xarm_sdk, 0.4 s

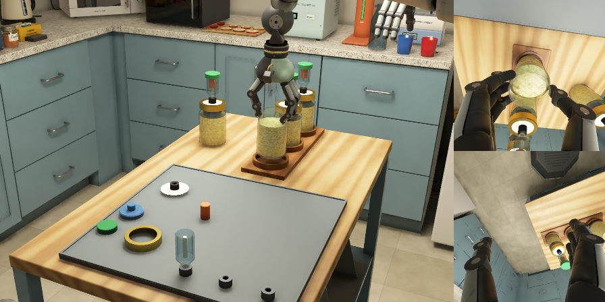R 492 -323 332, 0 0 -100, 0 100 0, 126, tips 0 -75 145, 23 74 147, 0 74 147, -23 74 147. L 625 49 155, 0 0 -100, 94 35 0, 60, tips 0 39 144, 23 -31 147, 0 -39 146, -23 -31 146. Base. Camera -146 1094 615, 61 -68 -40, -74 -67 1
right.set_servo_cartesian([492.0, -322.9, 332.1, 179.9, -0.1, -180.0])
right.set_gripper_position(850)
right.move_thumb(0.0, -75.3, 145.1)
right.move_index(23.0, 73.6, 146.7)
right.move_middle(0.0, 73.6, 146.7)
right.move_ring(-23.0, 73.6, 146.7)
left.set_servo_cartesian([624.8, 49.2, 154.5, -179.9, 0.1, 110.7])
left.set_gripper_position(406)
left.move_thumb(0.0, 39.3, 144.4)
left.move_index(23.0, -31.5, 146.6)
left.move_middle(0.0, -38.6, 146.3)
left.move_ring(-23.0, -30.9, 146.3)
base.move(0.0, 0.0, 0.0)

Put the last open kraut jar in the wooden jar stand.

right.set_servo_cartesian([491.7, -323.1, 332.2, 180.0, -0.1, -180.0])
left.set_servo_cartesian([625.3, 49.2, 143.6, -179.9, 0.1, 110.7])
left.set_gripper_position(307)
left.move_thumb(0.0, 14.8, 138.9)
left.move_index(23.0, -17.5, 143.6)
left.move_middle(0.0, -24.6, 144.3)
left.move_ring(-23.0, -18.2, 143.3)
